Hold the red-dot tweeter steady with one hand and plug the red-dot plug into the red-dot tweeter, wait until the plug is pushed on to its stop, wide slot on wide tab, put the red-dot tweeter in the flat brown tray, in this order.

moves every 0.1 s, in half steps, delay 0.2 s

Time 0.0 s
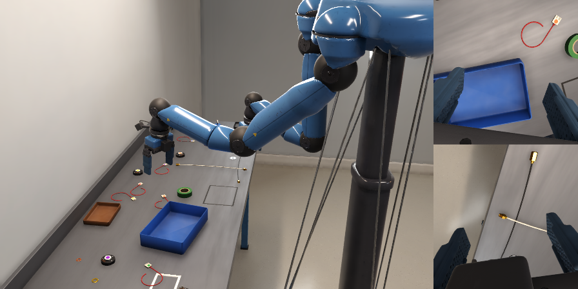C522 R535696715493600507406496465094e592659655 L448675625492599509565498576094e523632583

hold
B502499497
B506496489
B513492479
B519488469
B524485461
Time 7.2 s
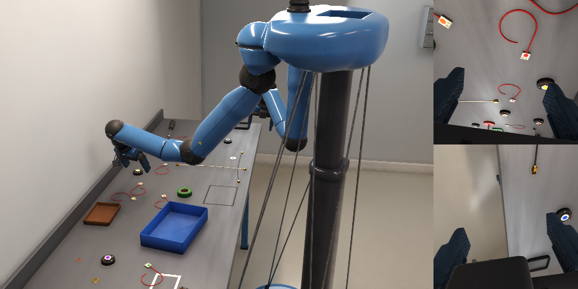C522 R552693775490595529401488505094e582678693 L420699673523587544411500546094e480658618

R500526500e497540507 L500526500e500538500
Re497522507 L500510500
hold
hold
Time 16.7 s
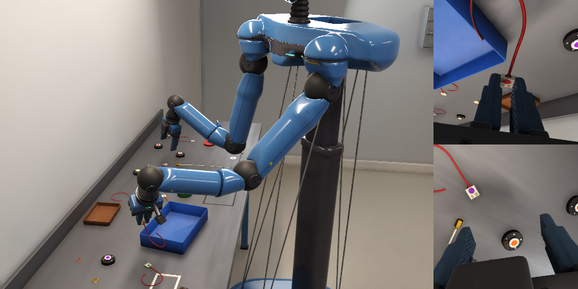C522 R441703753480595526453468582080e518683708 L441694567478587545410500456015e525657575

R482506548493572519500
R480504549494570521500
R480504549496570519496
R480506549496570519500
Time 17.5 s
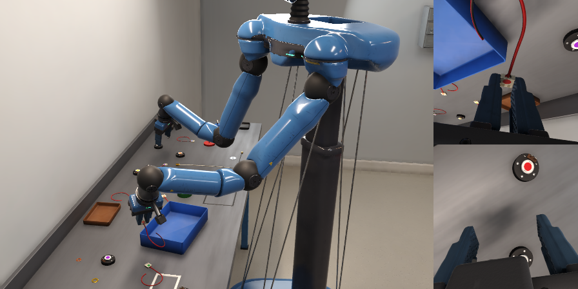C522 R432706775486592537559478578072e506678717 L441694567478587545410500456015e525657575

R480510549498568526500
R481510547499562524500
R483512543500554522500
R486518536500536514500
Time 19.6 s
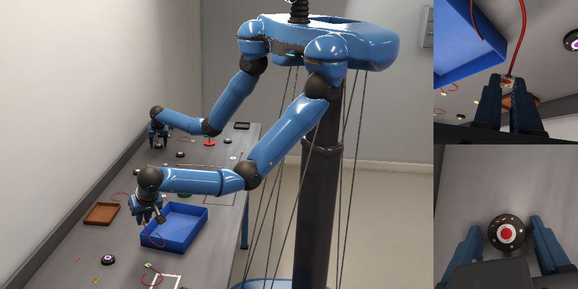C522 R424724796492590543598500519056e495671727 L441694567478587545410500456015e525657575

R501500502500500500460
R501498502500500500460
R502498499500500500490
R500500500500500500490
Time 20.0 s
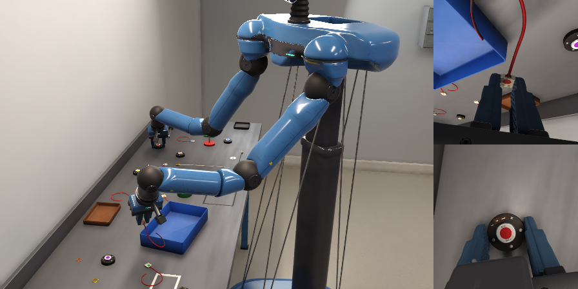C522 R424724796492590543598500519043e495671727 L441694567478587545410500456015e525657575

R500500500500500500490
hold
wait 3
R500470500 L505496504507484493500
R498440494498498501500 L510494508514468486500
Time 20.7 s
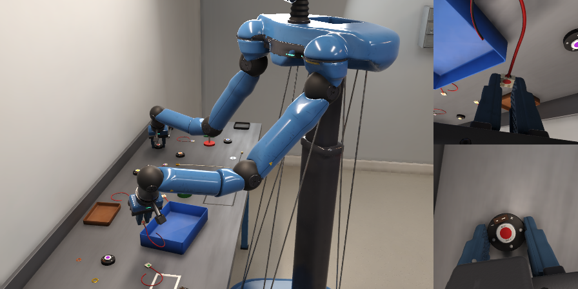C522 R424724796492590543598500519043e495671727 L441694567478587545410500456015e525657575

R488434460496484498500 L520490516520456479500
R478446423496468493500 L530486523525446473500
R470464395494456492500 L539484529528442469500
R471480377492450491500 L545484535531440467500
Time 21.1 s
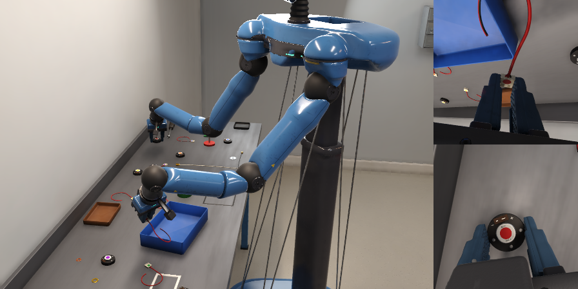C522 R421711788488591540595499531043e496672724 L445692571475583550430520431015e529661576

R478492370492446491500 L549486542533438463500
R484498369492444491500 L551488543533440463500
R490500367492442491500 L554490545534442461500
R498500367493442493500 L556492547534442461500
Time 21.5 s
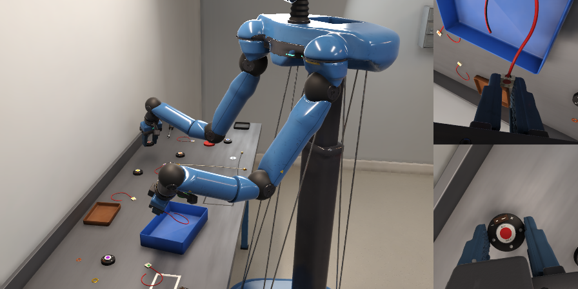C522 R417709760481594529576495565043e499676715 L455689579472578556476551417015e539670580

R508500367493442493500 L556498547535444459500
R515502367494440494500 L557502549537446458500
R522502367492438496500 L558504550536446457500
R530502369492438496500 L559508552537448454500
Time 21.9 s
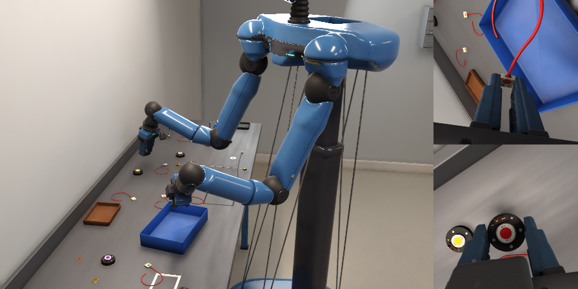C522 R418708732476596515540496591043e505679707 L468688590468571563528570435015e552677586

R538502373495438496500 L559514552537450454500
R546502375495436496500 L560516554537450454500
R555500377493436497500 L559522557538452453500
R561500380492434498500 L558528558540452452500
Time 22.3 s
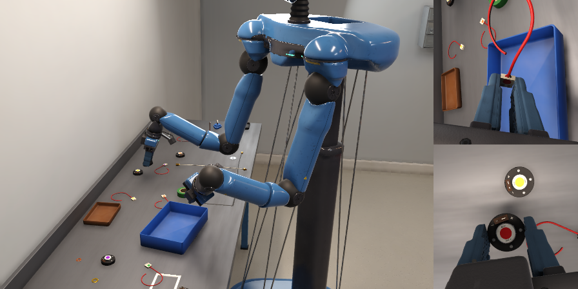C522 R426709704475597500494499600043e514682701 L481691601466564569571565474015e567683594

R570500386493432500500 L557534560540454452500
R578498393493432500500 L557540563539456450500
R587498396493430500500 L555550571539458447500
R593498402491430501500 L550560575539460450500
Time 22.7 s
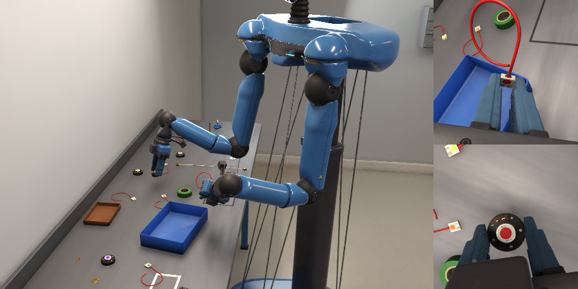C522 R439709682478597486453502588043e522684698 L491697613463557574590541514015e580685601

R598498408491430504500 L539564573529470464500
R605498416491428504500 L526564567518482476500
R613500424489426505500 L509556557
R617502434488426503500 L496544541
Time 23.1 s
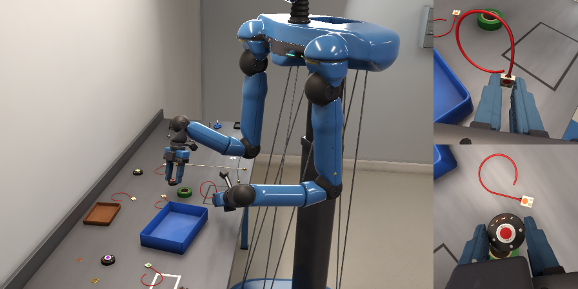C522 R462708659489595470411504546043e537685700 L502712631461550577590501544015e601684608

R621508443486424504500 L493524522500500500500
R619516452484426506500
R596538467486442504500
R565560483491462504500
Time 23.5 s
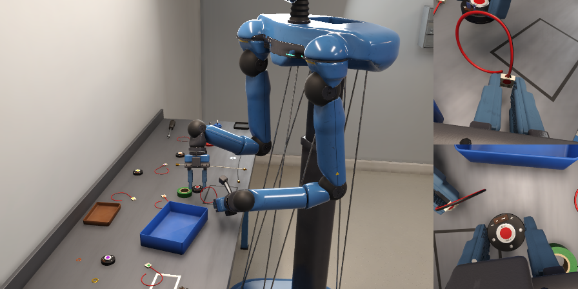C522 R488709647505592460400502492043e550684707 L501718636462550578589499545015e602683607

R533566492496480501500
R511558498
R500534500500500500500
hold
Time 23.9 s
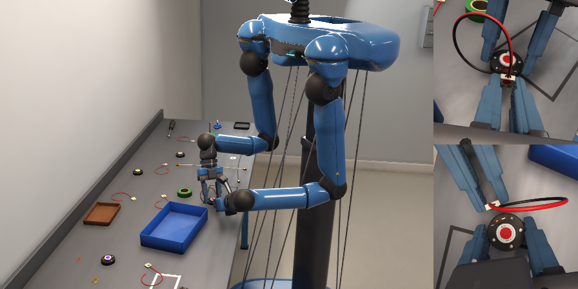C522 R497722644512590458404500473043e556682713 L501718636461550578590500545015e602683607

hold
hold
L497500509
R500500500 L491500518
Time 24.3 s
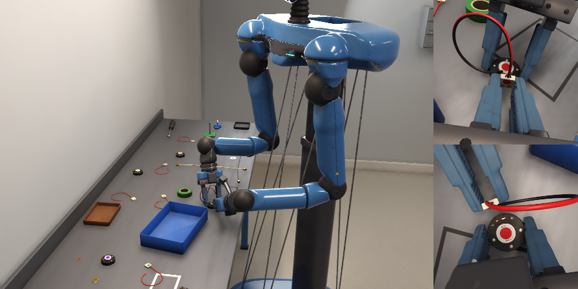C522 R497724644511590458404500474043e556682713 L501718636462550578590500545015e602683607

L491500518
L492500513
L497500507
hold
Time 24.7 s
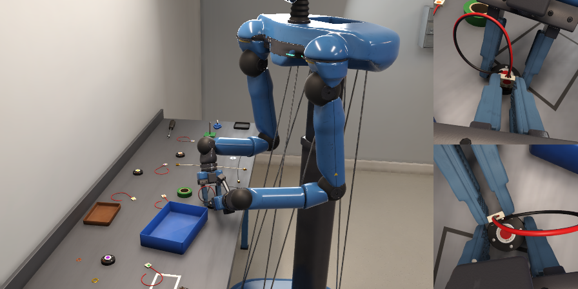C522 R497724644511590458404500474043e556682713 L499718640462550578590500544015e601684606

hold
hold
L498502501
hold
L500504500
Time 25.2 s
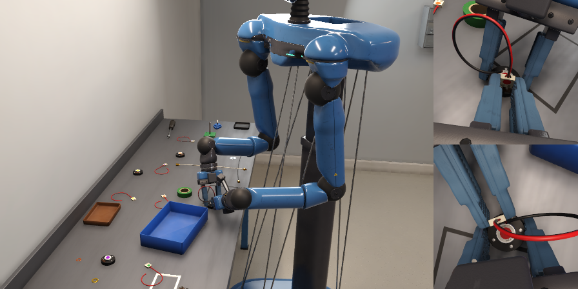C522 R497724644511590458404500474043e556682713 L499719640462550578590500545015e601684605

L500506500
L500508500
L500510500
L500512500497500499500
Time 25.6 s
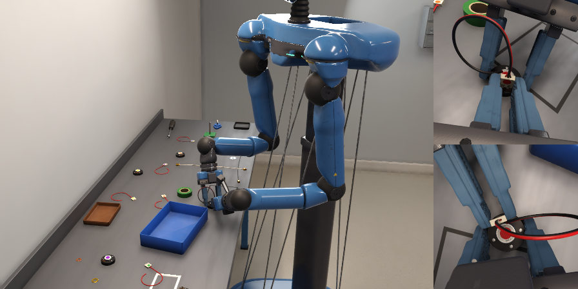C522 R497724644511590458403500474043e556682713 L499719640461550578590500544015e600684605

L500516500
L500518500
L500520500
L500522500
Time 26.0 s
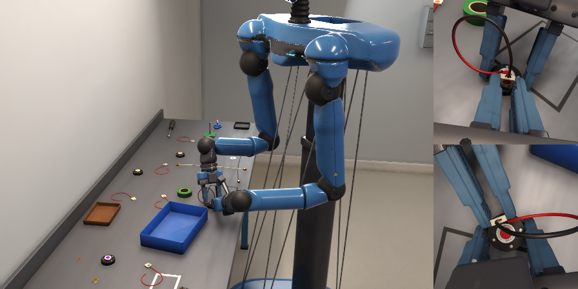C522 R497724644511590458403500474043e556682713 L499720640461549578590501544015e600684605

L500518500
L500520500
hold
hold
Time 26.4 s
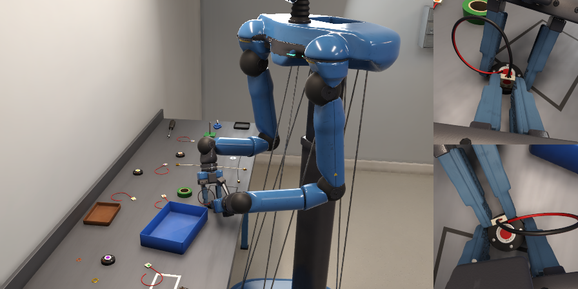C522 R497724644511590458403499474043e556682713 L499721640461548579590501544015e600684605

L500518500
L500512500
L500506500
L500500500
L500496500
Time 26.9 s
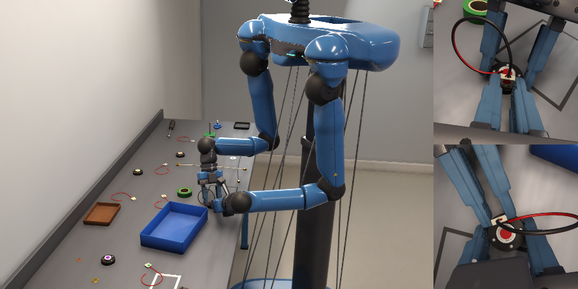C522 R497724644511590458403500474043e556682713 L499721640461549578590500544015e600684605

hold
L500496500
hold
hold
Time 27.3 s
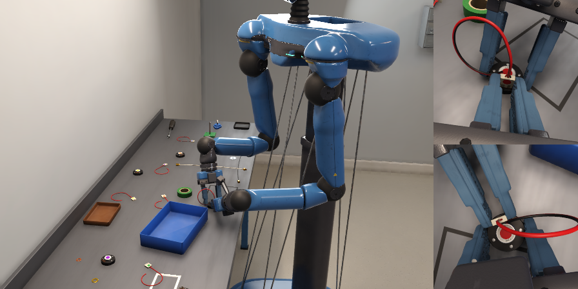C522 R497723644511590458404500474043e556682713 L499721640462551577590500544015e600684605

L500500500
L500504500500500500514
L500504500500500500508
hold
hold
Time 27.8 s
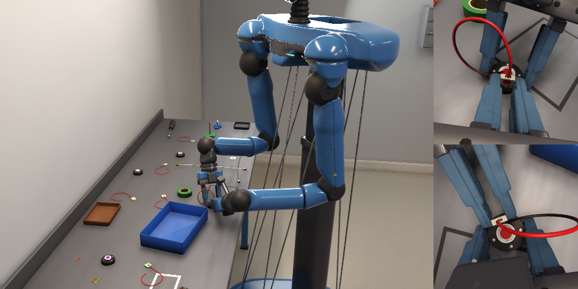C522 R497724644511590458403500474043e556682713 L499721640462551577590500544016e600684605

L502500499
L505494489
L512484478500500500505
L519476463
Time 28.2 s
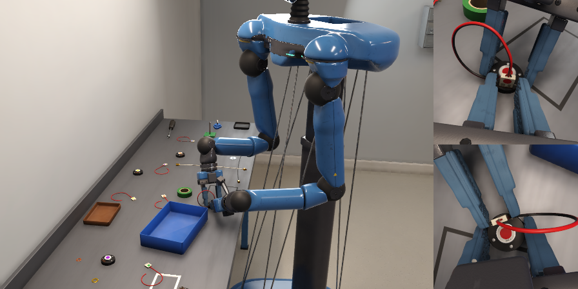C522 R497724644511590458404500474043e556682713 L499721639462551577590500544023e601684606

R500496500 L523468448500500500508
R492474498 L527462425496496498500
R478450496500504500500 L527458403488492496504
R451438492506520498500 L522462389478486493500
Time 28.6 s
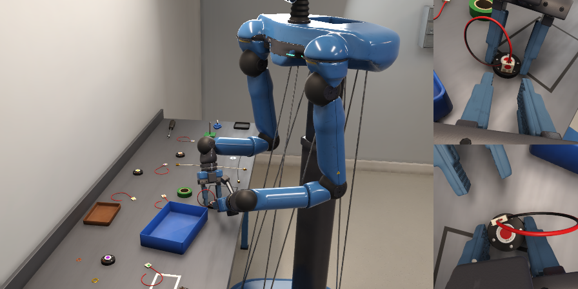C522 R496721644511590458403499474043e556682712 L504714627461552576589500546031e603683610

R423438486514538496500 L519468384472482490503
R401446482516552494500 L514472380469478489500
R388458481517562496500 L513472379467476491503
R383470480515568497500 L512472377466476489500
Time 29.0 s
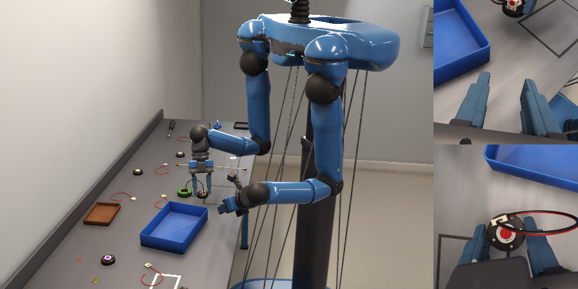C522 R481708641503593463400503499043e541685703 L509706603455567559582505557038e599683613

R381476481512568499500 L512472377464474490503
R379482480511568502500 L512472374462472489500
R379488480508570504500 L514470373462472489503
R379496480506570508500 L511470372460470491500
